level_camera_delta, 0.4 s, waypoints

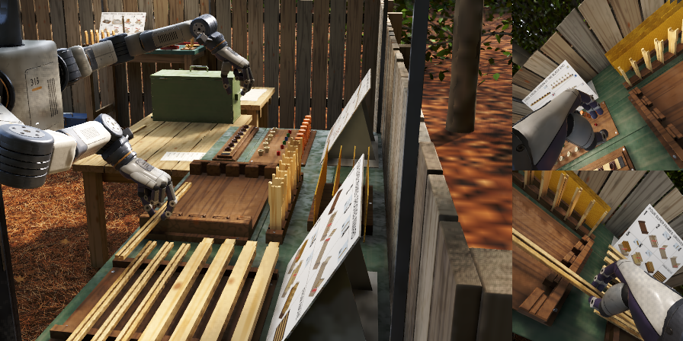R -227 533 1349, 7 100 -2, 98 -7 -17, 14, tips 15 33 124, 23 62 125, 6 61 126, -10 43 56, -22 42 51. L -63 360 1959, 0 100 0, -99 0 17, 29, tips 15 -25 124, 24 -69 125, 6 -69 125, -10 -40 66, -21 -39 60. Base. Camera 603, 0 30 95, 100 0 0

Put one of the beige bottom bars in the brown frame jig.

R513501649500500500486t500520493i500491497m499489495r500500500l501499500 L500500500500500500500t500500500i500500500m500500500r500500500l500500500 B500500500
